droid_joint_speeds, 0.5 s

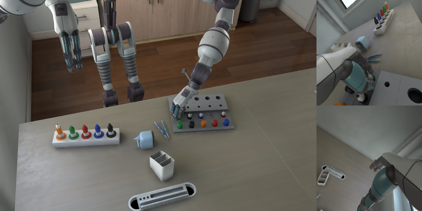R joints 100 55 -58 100 -115 96 -134, 731 -338 1367, 0 0 -100, 99 -17 0, 119, tips 21 -14 152, 30 130 154, 6 130 155. L joints 75 49 -96 95 87 -27 -26, 633 129 788, 2 -7 -100, -44 90 -7, 20, tips 21 -37 153, 34 -78 154, 9 -75 155. Torso joints 543. Camera 1579 -429 1932, -64 30 -70, 41 91 1

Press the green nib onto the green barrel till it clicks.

[0.00, 0.00, 0.00, 0.00, 0.00, 0.00, 0.00, 0.00, 0.000, 0.000, 0.000, 0.000, 0.000, 0.000, 0.000, 0.000, 0.000, 0.00, 0.00, 0.00, -0.01, 0.01, 0.00, -0.01, 0.91, 0.000, -0.005, 0.000, 0.000, 0.014, 0.000, 0.000, 0.004, 0.000, 0.000]
